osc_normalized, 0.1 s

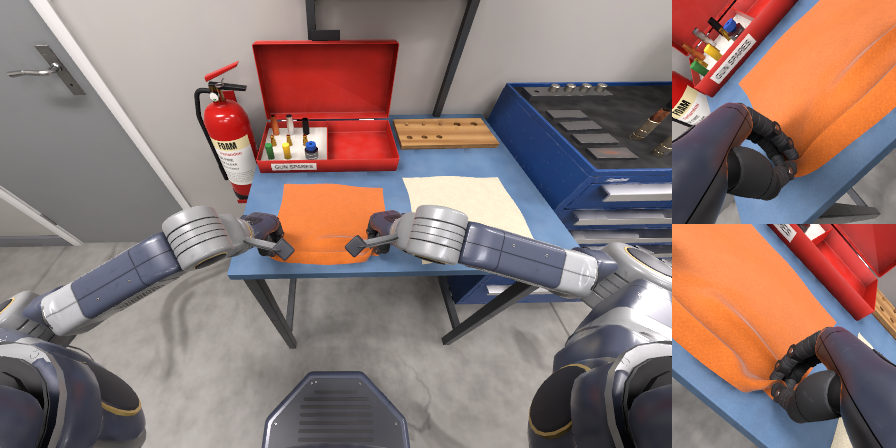R 407 -95 865, 0 0 -100, 98 20 0, 0, tips 17 45 122, 24 57 125, 7 52 123, -10 43 56, -22 42 51. L 402 141 865, 0 0 -100, -98 21 0, 0, tips 16 -44 122, 24 -55 124, 6 -52 123, -11 -43 56, -22 -42 51. Base. Head 0 52. Camera 108 0 1340, 61 0 -79, 0 -100 0

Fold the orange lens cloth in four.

[0.002, 0.002, 0.024, 0.000, 0.000, 0.000, 1.00, 0.000, 0.000, 0.000, 0.000, 0.000, 0.000, 0.000, 0.000, 0.000, 0.000, 0.000, 0.000, 0.000, 0.000, 0.000, 0.004, -0.002, 0.024, 0.000, 0.000, 0.000, 1.00, 0.000, 0.000, 0.000, 0.000, 0.000, 0.000, 0.000, 0.000, 0.000, 0.000, 0.000, 0.000, 0.000, 0.000, 0.000, 0.000, 0.000, 0.000, 0.000, 0.000]
